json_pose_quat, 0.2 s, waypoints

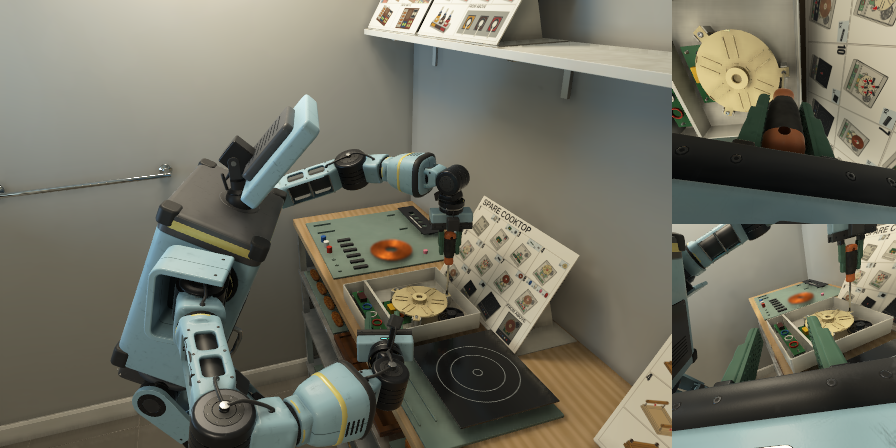R 442 -196 205, 1 100 -1, 100 -1 1, 50. L 646 151 186, 0 0 -100, 100 -1 0, 33. Base. Camera 395 -1115 855, -5 91 -42, 100 3 -4
{"right": {"position": [0.442, -0.196, 0.205], "rotation": [0.492, -0.504, -0.502, -0.501], "gripper": 0.050}, "left": {"position": [0.646, 0.151, 0.186], "rotation": [0.002, 0.709, 0.705, 0.001], "gripper": 0.033}, "base": [0.000, 0.000, 0.000]}

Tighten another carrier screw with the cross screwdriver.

{"left": {"position": [0.647, 0.151, 0.184], "rotation": [0.002, 0.859, 0.512, 0.001], "gripper": 0.000}}
